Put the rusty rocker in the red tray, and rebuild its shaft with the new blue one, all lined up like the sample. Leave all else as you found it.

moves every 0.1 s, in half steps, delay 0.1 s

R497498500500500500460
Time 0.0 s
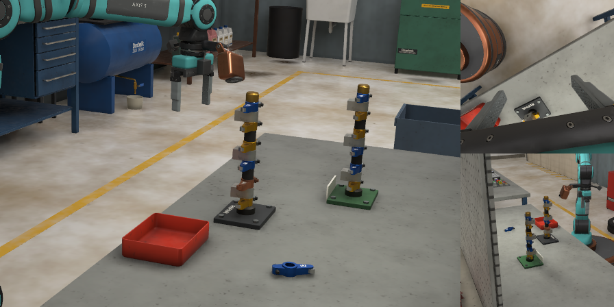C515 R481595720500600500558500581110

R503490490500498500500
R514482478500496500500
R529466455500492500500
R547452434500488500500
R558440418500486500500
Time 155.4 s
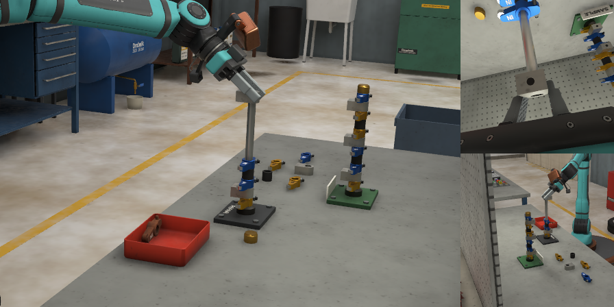C515 R521577670573564476532500595032

R497514501
R498532499
R497550498
R497580501
R497602501
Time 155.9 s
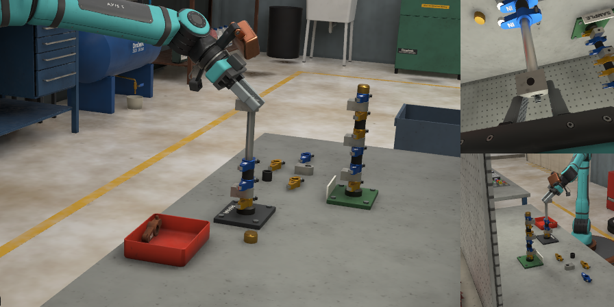C515 R521583670573564476532500595032

R498610499
R498602499
R498578499
R497554501
R497526501
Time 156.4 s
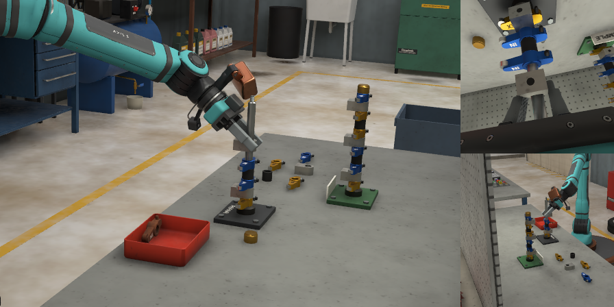C515 R521606670573564476532500595032

hold
hold
hold
R498498499501502498526
hold
R498498499500500500500
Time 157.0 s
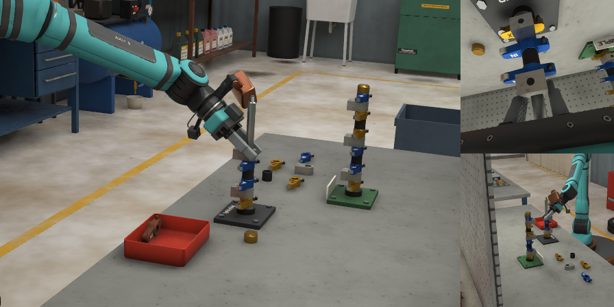C515 R521610670573564476532500595035

hold
R489490502
R474478506
R451460515
R429442522
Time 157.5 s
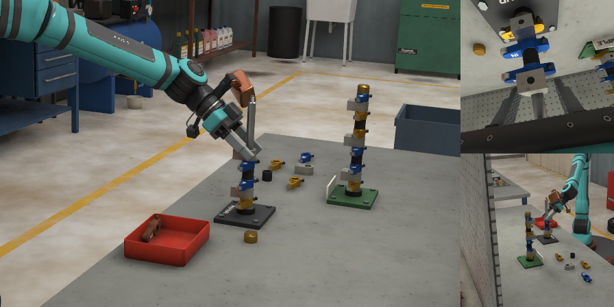C515 R520609671573564476532500595058

R413434532500500500540
R405434544500500500540
R430448564500500500540
R476466588500500500522
R522486610
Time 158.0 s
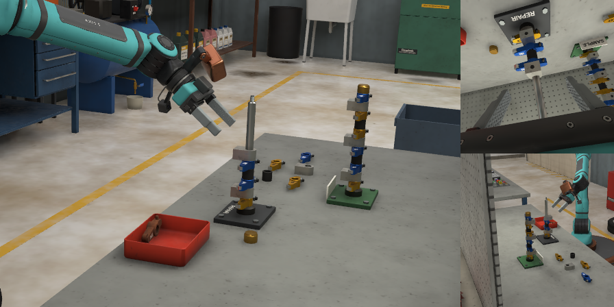C515 R501595679573564476532500595101

R548496618
R555498618
R555496615
R555496615
R555498615
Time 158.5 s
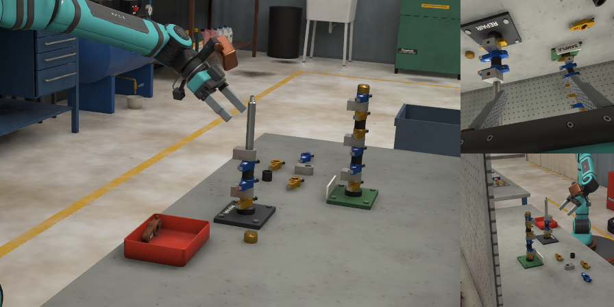C515 R511594706572564475532500595105

R558504611501498498500
R561514606
R563532596
R564558580
R562582555
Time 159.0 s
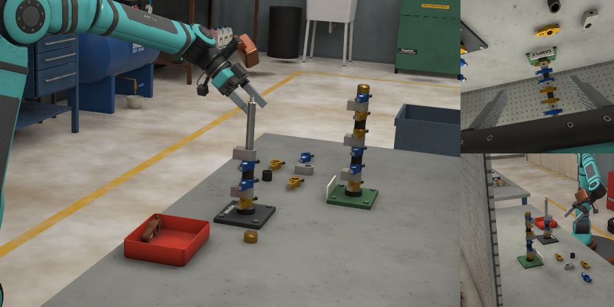C515 R525597732573564476532500595105

R557598527
R550606505
R544610492
R538596487
R527576489
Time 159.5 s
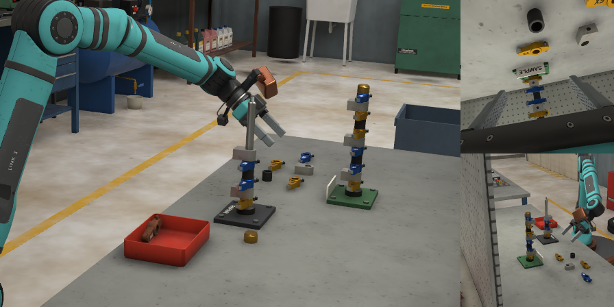C515 R539620738573564476532500595105

R515546493
R505520496
hold
R498496499
hold
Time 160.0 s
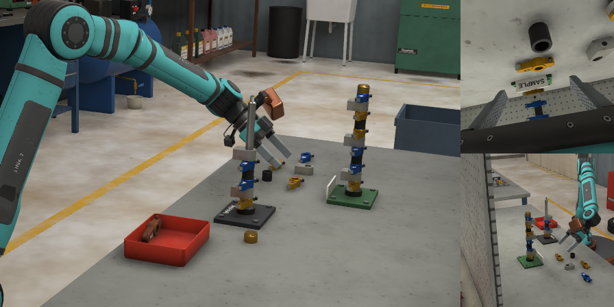C515 R543631737573564476531500595105

hold
R507512497
R517530493
R530552489
R535560488
R531552490
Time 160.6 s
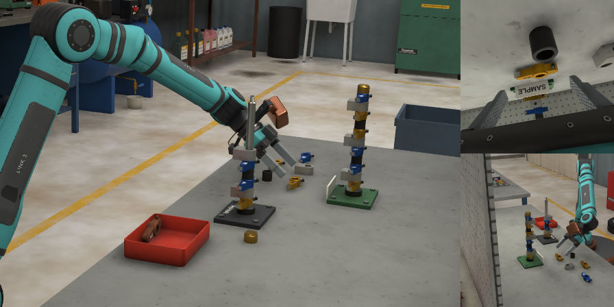C515 R547638735573564476531500595105

R523536492500502500500
R511518495
hold
hold
R497496501500500500460
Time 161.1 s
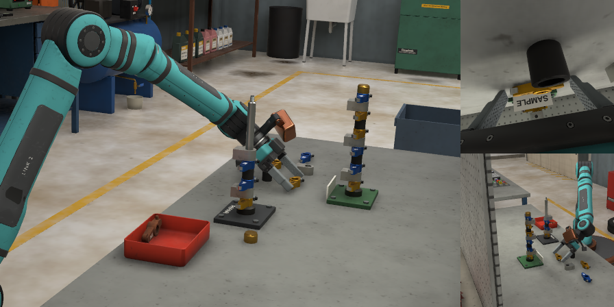C515 R552645734573564475532500595105

R498496499500500500460
R498496499500500500460
R498496499500500500460
R497496501500500500490
R497496501500500500490
R497496501500500500490
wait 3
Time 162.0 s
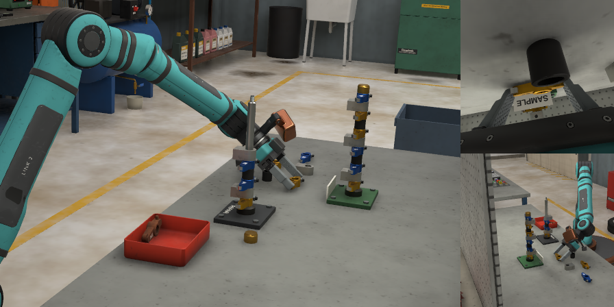C515 R552645734572565475532500595082

hold
R497478498
R495458497
R490428486
R483408472
R473398450
R463400437
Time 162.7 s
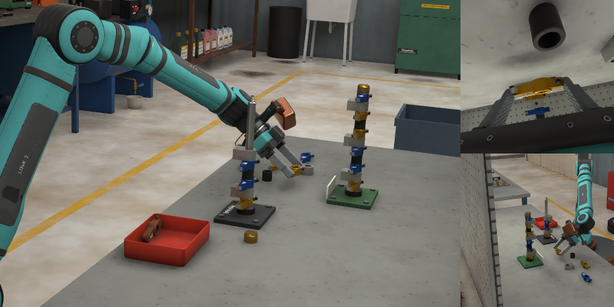C515 R550634732572565475532500595082

R459404429
R460406427
R461406425498500499500
R460406427
R459406429
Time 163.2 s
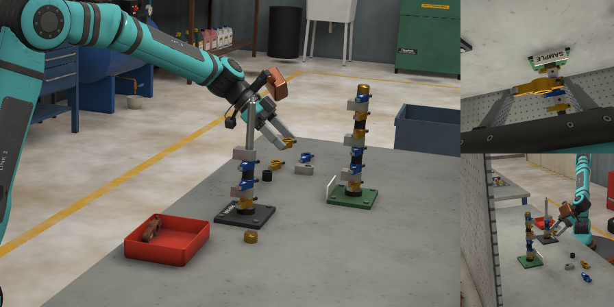C515 R542612716572564476532500595082

R459406429
R460406427
R460406427
R458406427
R458406427
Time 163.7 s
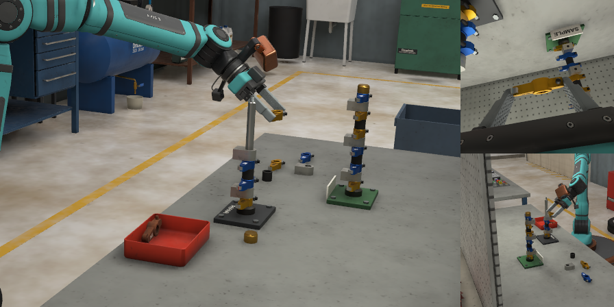C515 R533591699573564475532500595082

R459408426
R458412423
R454434418
R452460411
R457490425
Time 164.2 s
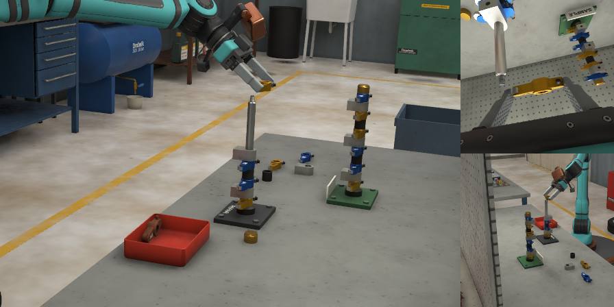C515 R524571681573564476532500595082

R468506444500500500500
R482508473
hold
R497500498
hold
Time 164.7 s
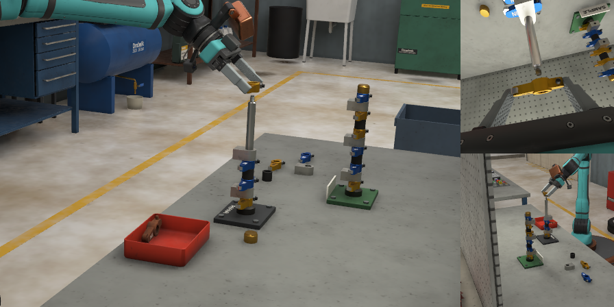C515 R518571670573564476532500595082

hold
R496506499
R496518499
R498524499
R498520499
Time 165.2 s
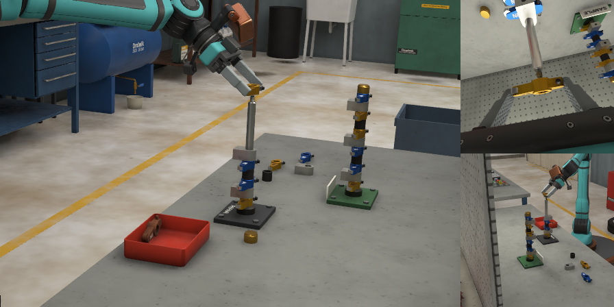C515 R517573669573564475532500595082

R497514501
R497510501
R497508501
R497506501
R496508499
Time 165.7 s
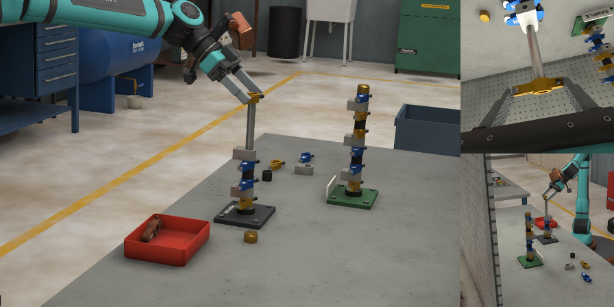C515 R518577669573564476532500595082

R497512498
R498524499
R498540499
R498566499
R498584499
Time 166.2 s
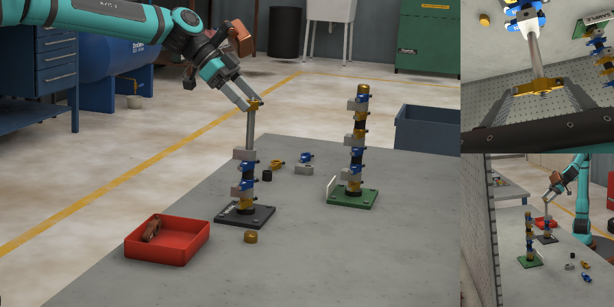C515 R518582669573564476532500595082

R497590501
R496582499
R496562499
R497540498
R498518499
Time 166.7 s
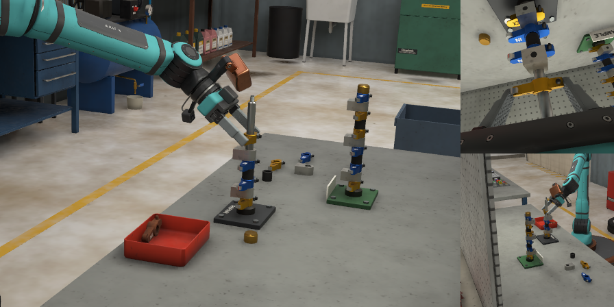C515 R518601669573564475532500595082

R498506499
hold
hold
hold
R497498501500500500523
hold
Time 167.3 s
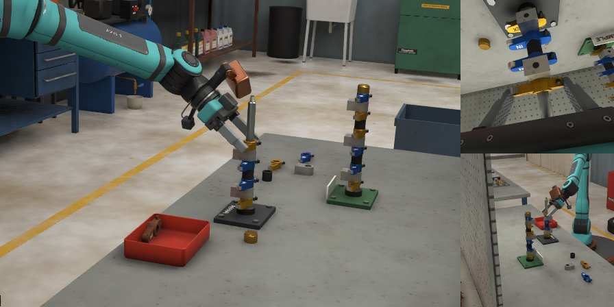C515 R518604669573564476532500595082

hold
hold
R490490500
R478480504
R463468518
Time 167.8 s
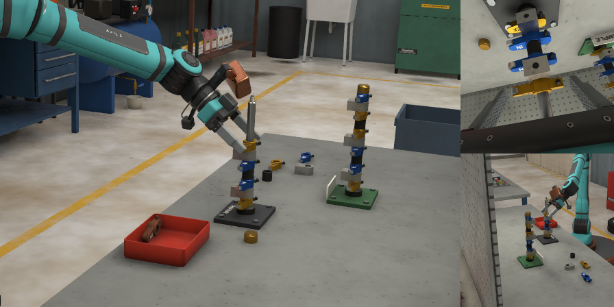C515 R517604670573564476532500595105

R450460538
R458472561500500500460
R484504584500500500460
R510534599500500500460
R522548605500500500481
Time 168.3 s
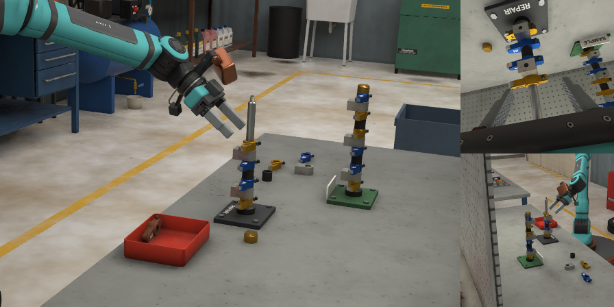C515 R509599680573564476532500595071

R524546603
R524546603
R524546603
R524548603
R524546603
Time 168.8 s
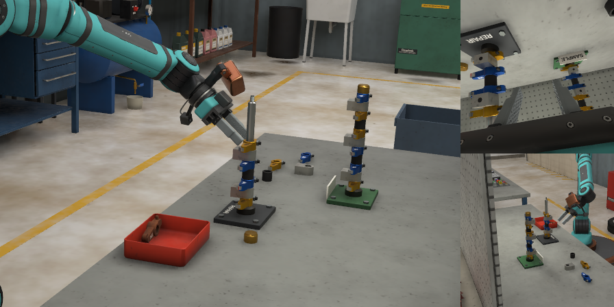C515 R516610705573564475532500595052

R522546602
R521546604
R522548602
R522546602
R523544598
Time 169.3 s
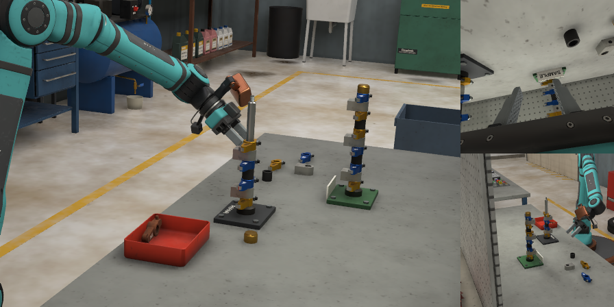C515 R521622729573564475532500595052

R519538586
R514528565
R507516539
R502504518
hold
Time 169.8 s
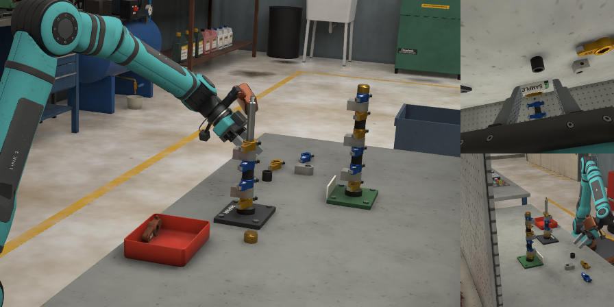C515 R526631747573564475532500595052

hold
hold
R508514496
R517532492
R530552489
R534558489
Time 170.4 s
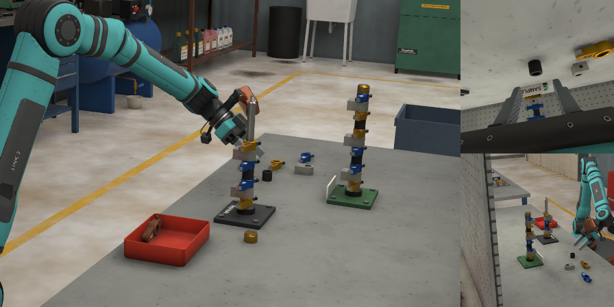C515 R528634747573564476532500595052

R530550489
R522538493
R511516495
hold
R498498499
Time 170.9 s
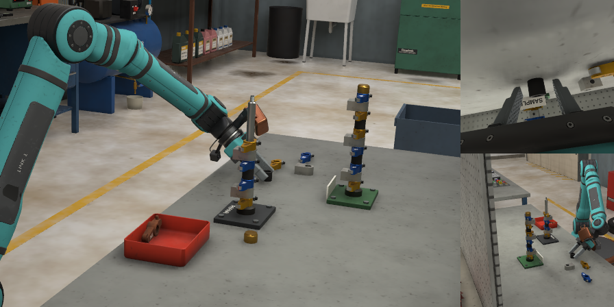C515 R534645745573564476532500595052

R498498499500500500460
R498498499500500500460
R498498499500500500460
R497496501500500500490
R497496501500500500490
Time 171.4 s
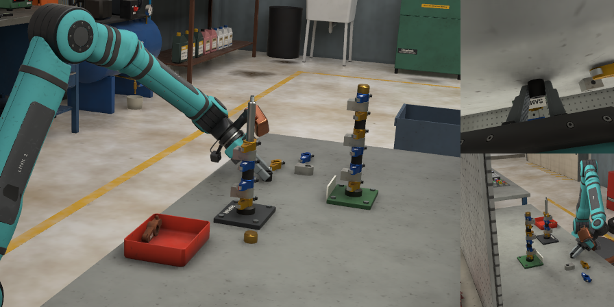C515 R534645745573564476532500595026

R497496501500500500490
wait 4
R498478499
R498456496
R494426484
R491406467
R486396447
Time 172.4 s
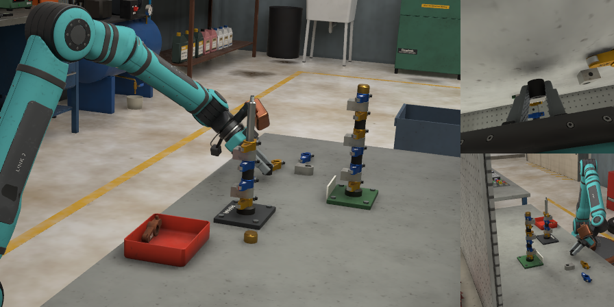C515 R534639745572564476532500595026

R483398433
R480402426
R480402423
R481402422
R481402421
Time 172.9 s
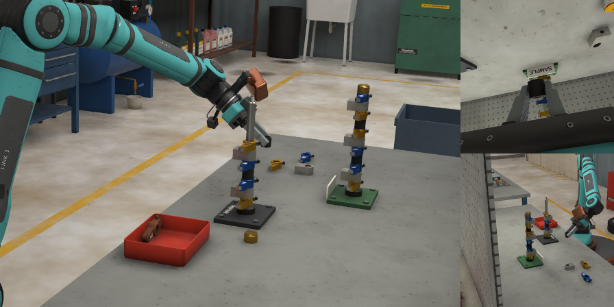C515 R531616730573564476531500595026

R480402423
R480402423
R480400423
R481402422
R479406418
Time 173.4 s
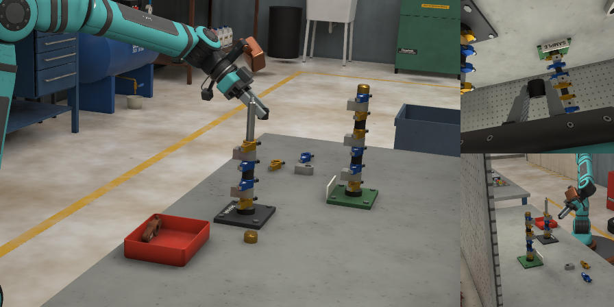C515 R527593711573565476531500595026

R478414412
R476426404
R475438395
R475456391
R473468394
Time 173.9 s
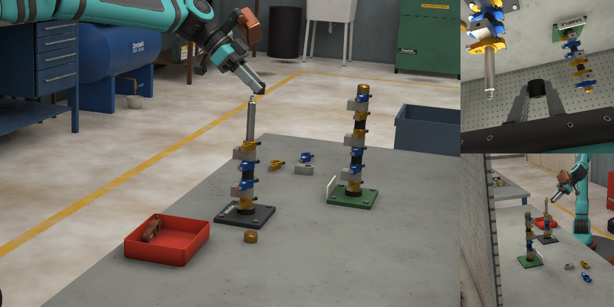C515 R522575690572565476531500595026

R478484412
R483492437
R491498464
R495496487
hold
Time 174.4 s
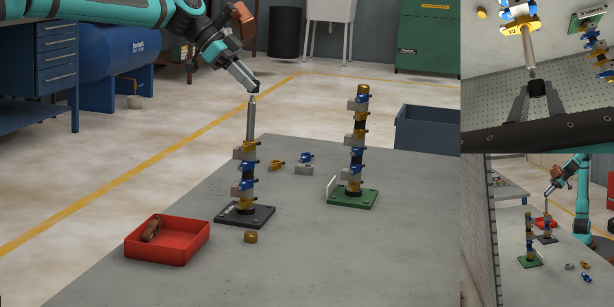C515 R518571671573564476531500595026

hold
hold
R497506501
R497518501501500498500
R497524501
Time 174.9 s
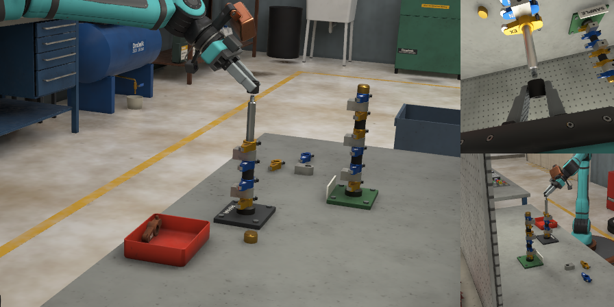C515 R518572671573564476532500595026

R496520499
R497514501
R497510501
R497508501
R497506498
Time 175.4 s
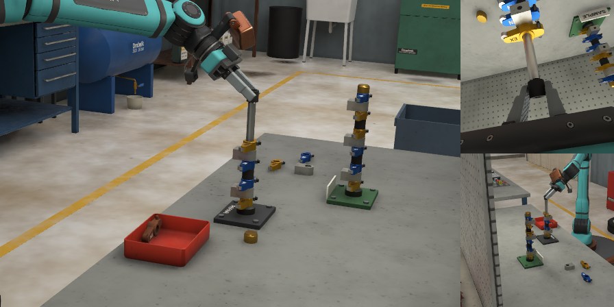C515 R518577671573564476532500595026

R497508498
R497514501
R497530501
R497550501
R498574499
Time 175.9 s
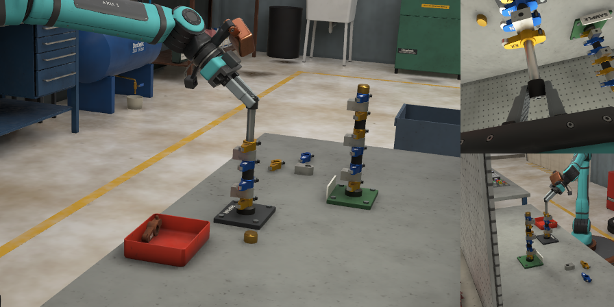C515 R518582671573564476532500595026

R497588501
R497576501
R497554501
R497526501
hold
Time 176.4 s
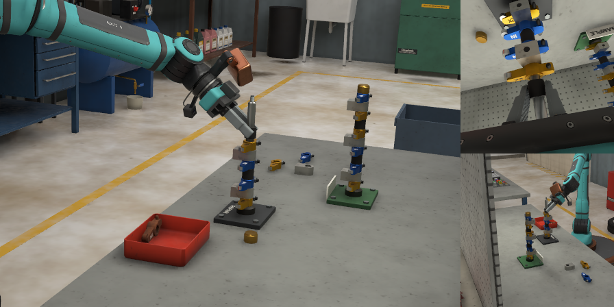C515 R518598671573564476532500595026

hold
hold
R498498499500500500526
hold
hold
hold
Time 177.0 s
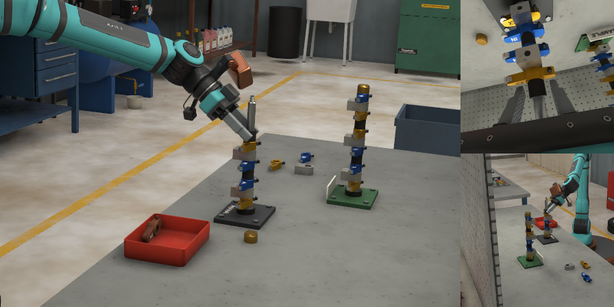C515 R518599671573564476532500595051

R489490502
R477478506
R461466522
R449460543
R460474569500500500540
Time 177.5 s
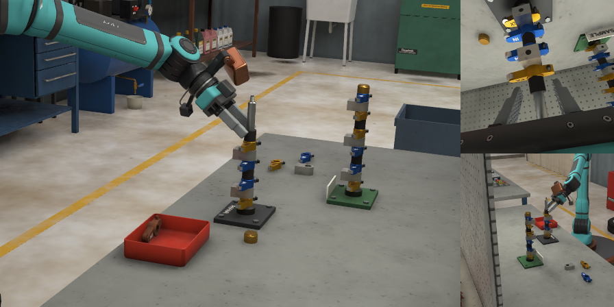C515 R515596673573564476532500595052

R486504590500500500540
R514532607500500500540
R525542612500500500528
R525542612
R524540611
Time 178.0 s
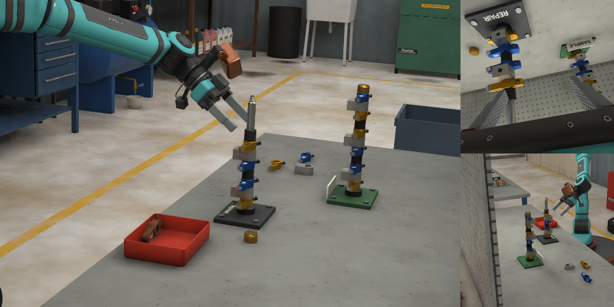C515 R513598694573564475532500595105

R524542611
R524542611
R524542611
R524540611
R524542611
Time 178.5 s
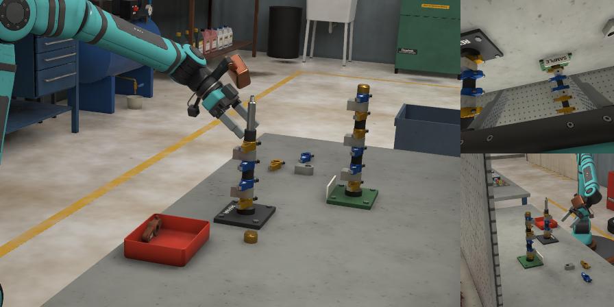C515 R519608720573564475532500595105

R526542612
R526542612
R524542611
R524542611
R524542611
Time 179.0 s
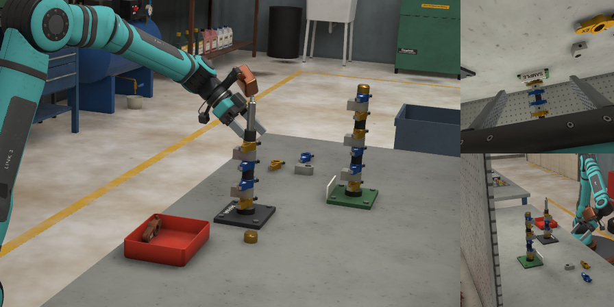C515 R526619746573564475532500595105

R524540611
R523538605
R520534591
R515526571
R509514544
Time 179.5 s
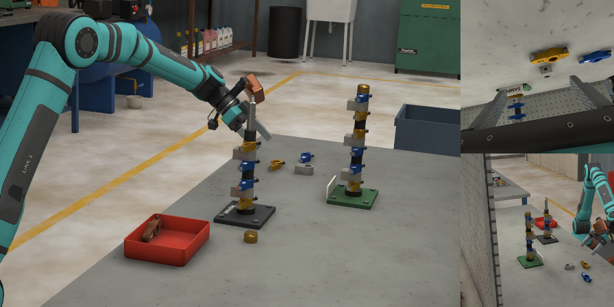C515 R532629772572564475532500595105

R503504521
hold
hold
hold
R508514496
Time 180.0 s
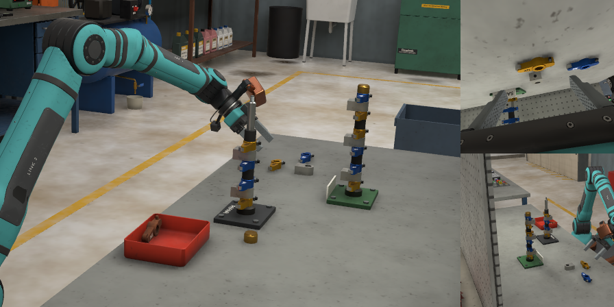C515 R533631777573564476532500595105

R520530492
R532552488
R536558486
R531552487
R523536491
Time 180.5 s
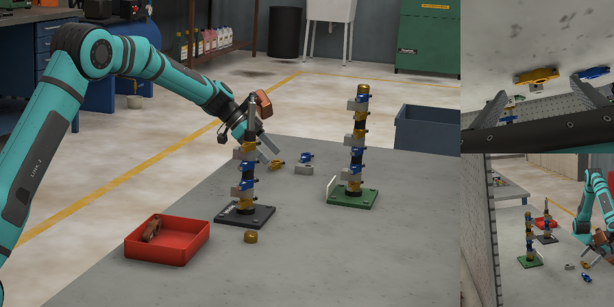C515 R539641775573564476532500595105

R511518495
R504506498
hold
R497496501500500500460
R497496501500500500460
R498496499500500500460
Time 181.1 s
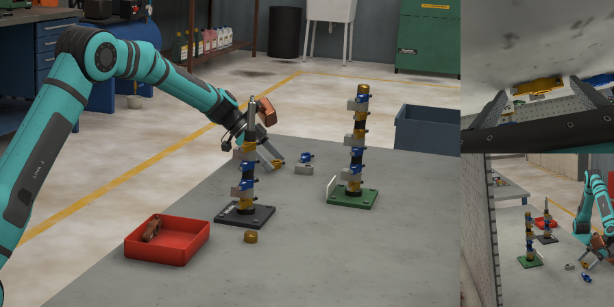C515 R542645775573564476532500595105

R498496499500500500460
R498496499500500500490
R497496501500500500490
R496496499501500498490
hold
R498496499
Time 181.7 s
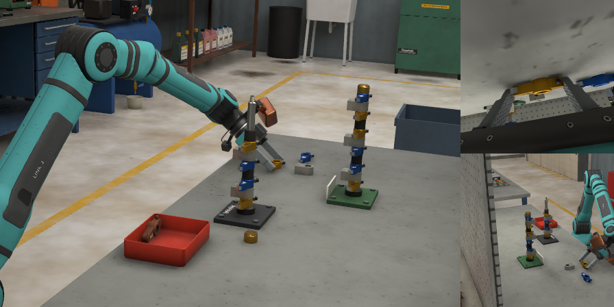C515 R542645775573564476532500595082

hold
hold
hold
R497478498
R496456495
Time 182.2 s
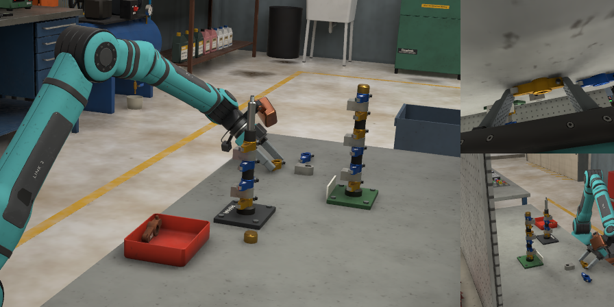C515 R542645775573564476532500595082

R490428479
R484414457
R477412431
R472418415
R468424405
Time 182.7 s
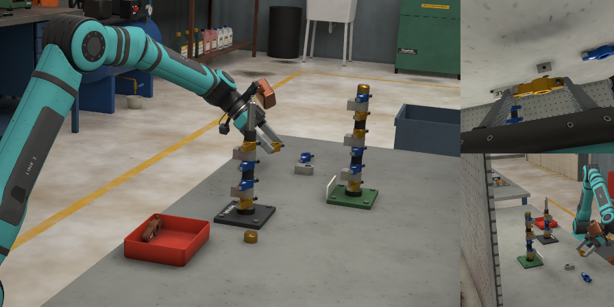C515 R539629765573564476532499595082

R467426404
R468426402
R468426402
R467426401
R467424401
